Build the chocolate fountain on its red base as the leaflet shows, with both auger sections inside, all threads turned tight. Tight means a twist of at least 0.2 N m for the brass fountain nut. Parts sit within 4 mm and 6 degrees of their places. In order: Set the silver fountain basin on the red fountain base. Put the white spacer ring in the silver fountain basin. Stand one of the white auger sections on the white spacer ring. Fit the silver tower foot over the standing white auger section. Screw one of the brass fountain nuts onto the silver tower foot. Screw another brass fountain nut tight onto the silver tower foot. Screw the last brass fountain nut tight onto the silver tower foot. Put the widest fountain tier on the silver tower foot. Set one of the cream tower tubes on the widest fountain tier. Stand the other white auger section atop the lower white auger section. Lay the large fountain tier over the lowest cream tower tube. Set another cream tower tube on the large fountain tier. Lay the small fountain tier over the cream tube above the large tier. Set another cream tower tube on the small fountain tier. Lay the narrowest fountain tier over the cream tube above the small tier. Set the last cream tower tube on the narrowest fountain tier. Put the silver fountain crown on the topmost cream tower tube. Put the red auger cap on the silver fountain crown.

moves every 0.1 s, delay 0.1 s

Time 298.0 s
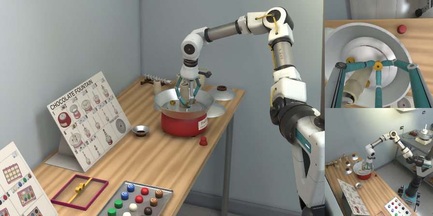C525 R534736769497598517425509435018t500483698i513507698m488506698e619634732

R498505499498500499500
R499505499
R500506499
R501505499
R501504499
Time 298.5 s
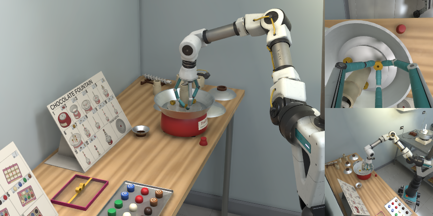C525 R534739769498599515425508435018t500483698i513507698m488506698e617636733

hold
hold
R502499499
hold
hold
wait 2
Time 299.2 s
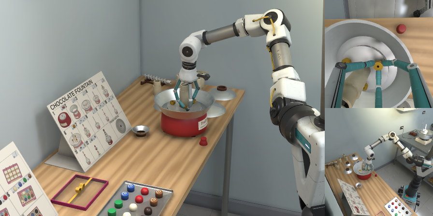C525 R534740769498599515425508435018t500483698i513507698m488506698e617636733

hold
R502498499
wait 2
R502500499499500500500
R502502500498500499500t500518494i480484490
R502503500
R502504500
R502503499500501500500
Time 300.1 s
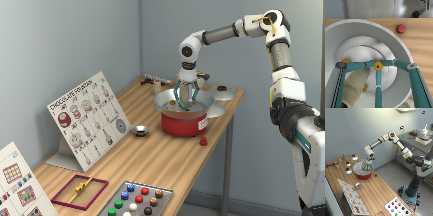C525 R534741769499599513425508435018t500483698i513507698m488506698e617637734

R502501499500504500500
R502501499500510500500
R502501500500516499500
R502501500500524499500
R501501500500530500500
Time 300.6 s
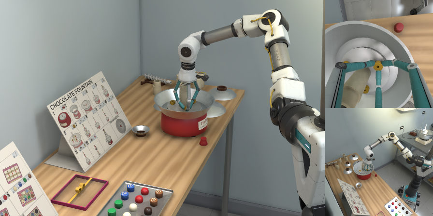C525 R533741769500599513418508443018t500483698i513507698m488506698e615636734

R501501500500534500500
R502501501500534500500
R502501501500529500500
R503501500501521500500t500514496i486487494m516487493
R504500498504505499500t500505499i495496498m506496498
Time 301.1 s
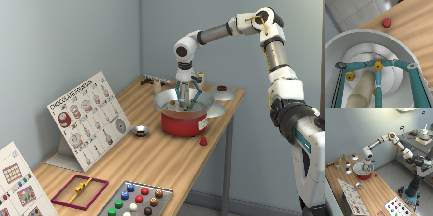C525 R533741769505599512402508480018t500483698i513507698m488506698e609633731

R506499496508487499500t500499500i500501500m499500500
R507499496508463500500i501500500m499500500e521502504
R508499497505442501500t500499500
R508499499503428501500t500499500
R507499500501422500500t500501500
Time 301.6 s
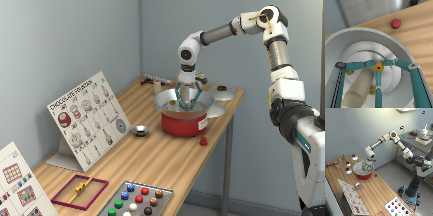C525 R535741769497598520420509440024t500482698i515508698m483508699e617634731

R505499500501426500500i498499499m504499499
R503499499501439500500t500499501i502501501m501503500
R502499498501472500500t500499500i498500500m505502499
R500499497501508500500t500506498i491495497m513497496
R498498497500542500500t500514495i481489493m522489492
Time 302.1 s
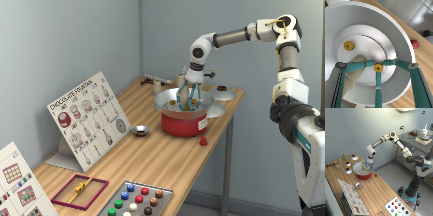C525 R535741769485598514474510404024t500482698i515509699m483509699e630643737

R498498497500564500500t500517494i477487490m526485489e456475485
R498498498500575500500t500510497i485493495m516489494
R497498499500579500500t500511497i483493494m518487493
R498498500500574500500t500512496i481492492m520485491
R498498500501561500500t500509497i485493494m516488493
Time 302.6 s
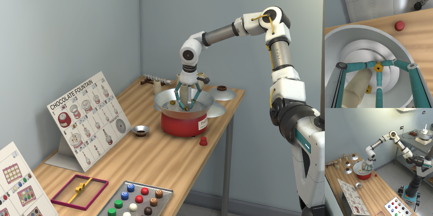C525 R534741769501598520411510455019t500485697i513507698m485510699e615633731

R501498500501528500500t500503499i495497498m506496498
R503498500500492500500t500499500i500499500m499500500
R505498500500458500500t500498500i501500500m499500500
R506498500500436501500t500499500
R506498500500425501500
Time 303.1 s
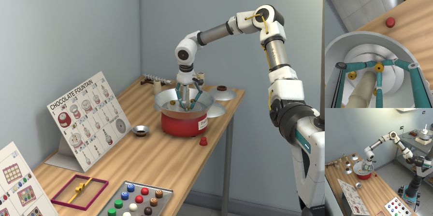C525 R535741769502598520410510458023t500484697i515508698m483511699e613632729

R505498500500421501500t500501500i499499500
R504499500501427500500
R503500500501439500500t500497502i502502501m499500500e534538522
R502500499501472500500t500497501i498500500m503498499
R500499498501508500500t500506499i489495497m512492496
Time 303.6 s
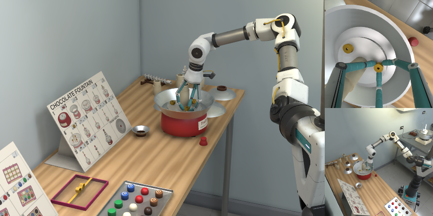C525 R535741769485598514474509404025t500482699i516509699m482510699e630643737

R499498497500542500500t500516495i479488492m522487492
R497498497500564499500t500518494i477487490m525485490
R497498497500575500500t500509497i486495495m515490494
R497498498500578500500t500506498i488498496m511490496e443478482
R498498499501567500500t500505498m510490496
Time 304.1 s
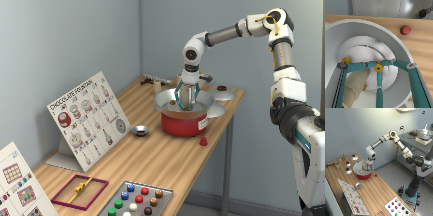C525 R535742769497598519422510438018t500486698i513505698m486511699e619635733

R499498500501552500500i488498496
R500498500501532500500t500505499m510490496
Rt500504499
R502498500500507501500t500505499
Ri489498497
